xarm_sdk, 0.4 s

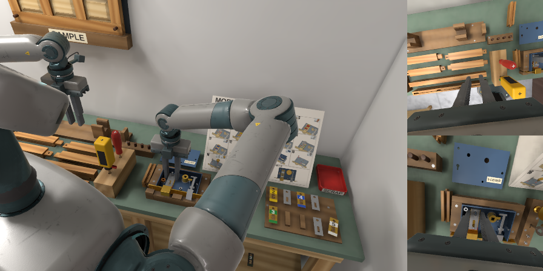R 520 59 50, -1 -1 -100, 27 -96 1, 29. L 426 386 231, -1 0 -100, 28 -96 0, 24. Base. Camera -41 -332 805, 69 34 -64, 47 -88 5
right.set_servo_cartesian([519.9, 59.3, 50.3, 179.6, 1.0, 15.9])
right.set_gripper_position(190)
left.set_servo_cartesian([425.6, 385.5, 231.3, 179.9, 0.5, 16.2])
left.set_gripper_position(162)
base.move(0.0, 0.0, 0.0)

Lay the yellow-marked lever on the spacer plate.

right.set_servo_cartesian([521.1, 57.9, 80.0, 179.6, 1.0, 15.9])
left.set_servo_cartesian([425.7, 385.3, 231.3, 179.9, 0.5, 16.2])
base.move(0.2, 0.0, 0.0)
